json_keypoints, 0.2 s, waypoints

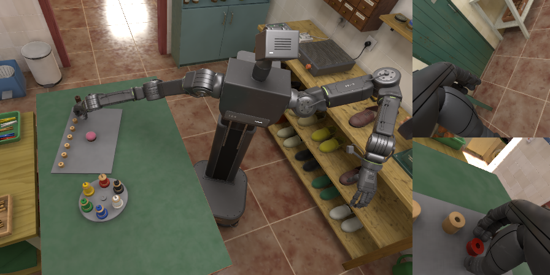R 90 -833 23, -4 -10 -99, -33 -94 11, 29, tips 13 18 104, 20 60 105, 5 60 105, -9 33 56, -18 33 50. L 393 410 333, 0 0 -100, -100 0 0, 81, tips 13 10 103, 18 -89 104, 3 -90 105, -11 -90 102, -24 -88 86. Base. Camera 920 -145 1156, -61 -1 -79, -18 98 12
{"right": {"points": [95.0, -820.3, 141.9, 98.4, -809.8, 20.0, 82.4, -855.7, 25.4], "thumb": [12.9, 18.3, 104.1], "index": [20.4, 59.7, 105.2], "middle": [4.8, 59.9, 105.0], "ring": [-8.6, 33.5, 55.7], "little": [-18.4, 33.1, 49.6]}, "left": {"points": [392.7, 410.2, 453.3, 342.2, 410.1, 333.4, 442.8, 410.2, 333.2], "thumb": [12.6, 10.4, 103.3], "index": [17.7, -89.1, 104.2], "middle": [3.3, -89.5, 105.2], "ring": [-10.6, -90.1, 102.1], "little": [-23.7, -87.9, 85.7]}, "base": [0.0, 0.0, 0.000]}

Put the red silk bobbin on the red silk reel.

{"right": {"points": [93.5, -820.1, 140.5, 96.4, -813.5, 19.0, 83.1, -851.6, 23.4], "thumb": [12.9, 22.3, 104.1], "index": [20.4, 54.7, 105.2], "middle": [4.8, 54.9, 105.0], "ring": [-8.7, 33.5, 55.6], "little": [-18.2, 33.1, 49.7]}, "left": {"points": [393.4, 409.9, 453.2, 342.9, 409.8, 333.3, 443.5, 409.8, 333.2]}, "base": [-0.1, 0.2, 0.000]}
